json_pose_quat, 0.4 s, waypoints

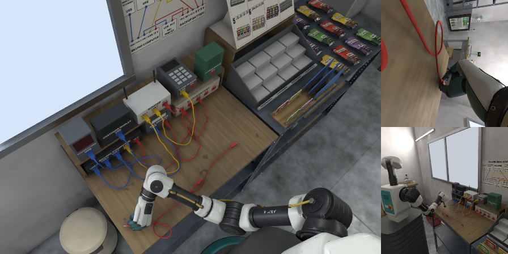R 572 -18 844, 57 42 -71, -59 81 -1, 0, tips 15 38 124, 16 60 124, 6 43 69, -10 40 61, -21 40 55. Base. Camera 331 131 1967, 14 -49 -86, -93 -35 5
{"arm": {"position": [0.572, -0.018, 0.844], "rotation": [0.365, -0.290, 0.877, 0.117], "gripper": 0.000, "thumb": [0.015, 0.038, 0.124], "index": [0.016, 0.060, 0.124], "middle": [0.006, 0.043, 0.069], "ring": [-0.010, 0.040, 0.061], "little": [-0.021, 0.040, 0.055]}, "base": [0.000, 0.000, 0.000]}

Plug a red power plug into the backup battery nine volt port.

{"arm": {"position": [0.572, -0.018, 0.858], "rotation": [0.376, -0.290, 0.871, 0.126], "thumb": [0.018, 0.061, 0.113], "index": [0.020, 0.037, 0.115], "middle": [0.006, 0.043, 0.065], "ring": [-0.010, 0.041, 0.057], "little": [-0.021, 0.040, 0.052]}}
